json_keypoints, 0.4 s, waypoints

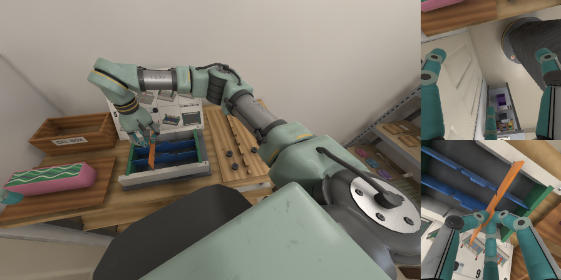R 493 11 135, -1 -3 -100, 31 95 -3, 1, tips 0 -11 146, 6 3 146, -6 3 145. L 315 303 299, 0 0 -100, 0 -100 0, 142, tips 0 82 147, 71 -41 147, -71 -41 147. Base. Head -28 50. Camera 93 -34 540, 56 -30 -77, -47 -88 0
{"right": {"points": [494.7, 15.2, 254.5, 490.0, 1.5, 134.9, 496.5, 21.0, 134.2], "thumb": [0.0, -11.3, 146.3], "index": [6.2, 3.0, 145.8], "middle": [-5.8, 3.3, 145.2]}, "left": {"points": [314.8, 303.2, 419.1, 314.6, 222.1, 299.1, 314.5, 384.2, 299.1], "thumb": [0.0, 82.0, 146.6], "index": [71.1, -41.1, 146.5], "middle": [-71.1, -41.0, 146.5]}, "base": [0.0, 0.0, 0.000], "head": [-0.493, 0.876]}

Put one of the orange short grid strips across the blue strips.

{"right": {"points": [494.7, 15.9, 244.0, 490.0, 2.2, 124.4, 496.5, 21.6, 123.7], "thumb": [1.0, 3.7, 138.3], "index": [-4.8, -9.0, 136.7], "middle": [5.3, -7.4, 136.8]}, "left": {"points": [314.8, 303.4, 419.0, 314.6, 222.2, 299.1, 314.5, 384.3, 299.0]}}
